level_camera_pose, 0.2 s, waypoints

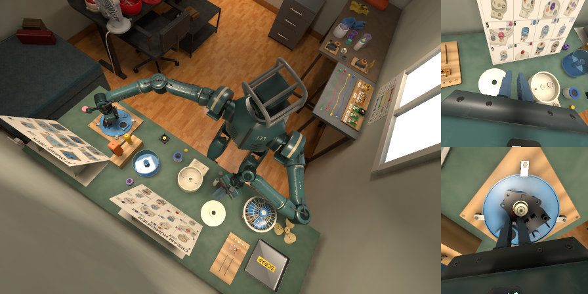R -427 1204 636, 0 100 0, -46 0 89, 13. L 171 1042 188, -60 71 -37, -54 -1 84, 13. Base. Camera 1273, 17 91 39, 98 -18 0
R393801409500600500454500589013 L543760297440571463446499584013 B500500500

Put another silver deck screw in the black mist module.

R393797409500600500453500588013 L545763294442573465447499585013
